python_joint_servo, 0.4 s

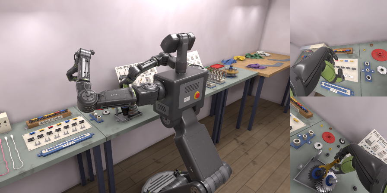R joints 101 -1 -96 98 62 -85 99, 435 129 159, 1 3 -100, 100 7 1, 10, tips 15 33 125, 25 58 126, 6 58 125, -10 43 56, -22 42 51. L joints 100 79 -66 104 75 -93 55, 459 438 321, 10 -16 -98, -86 -51 0, 20, tips 17 -22 106, 17 -71 108, 6 -44 74, -10 -40 66, -22 -39 60. Torso joints 393. Base. Camera -723 855 769, 71 -57 -42, -62 -78 -1
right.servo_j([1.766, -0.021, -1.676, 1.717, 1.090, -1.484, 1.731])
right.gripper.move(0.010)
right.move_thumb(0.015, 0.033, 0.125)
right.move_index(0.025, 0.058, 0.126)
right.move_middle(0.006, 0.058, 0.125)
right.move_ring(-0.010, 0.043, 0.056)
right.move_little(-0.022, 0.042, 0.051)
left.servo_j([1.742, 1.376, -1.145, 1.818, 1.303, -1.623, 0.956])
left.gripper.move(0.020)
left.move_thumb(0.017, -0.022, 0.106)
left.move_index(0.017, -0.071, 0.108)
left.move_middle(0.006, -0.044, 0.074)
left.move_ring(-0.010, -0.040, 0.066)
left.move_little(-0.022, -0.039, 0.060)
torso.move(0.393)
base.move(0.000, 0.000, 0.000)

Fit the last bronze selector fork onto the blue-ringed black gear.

right.servo_j([1.748, -0.018, -1.690, 1.724, 1.068, -1.476, 1.743])
right.gripper.move(0.000)
right.move_thumb(0.017, 0.044, 0.121)
right.move_index(0.023, 0.050, 0.123)
right.move_middle(0.006, 0.054, 0.124)
right.move_ring(-0.010, 0.042, 0.056)
left.move_index(0.017, -0.072, 0.108)
left.move_ring(-0.010, -0.040, 0.065)
left.move_little(-0.021, -0.039, 0.060)
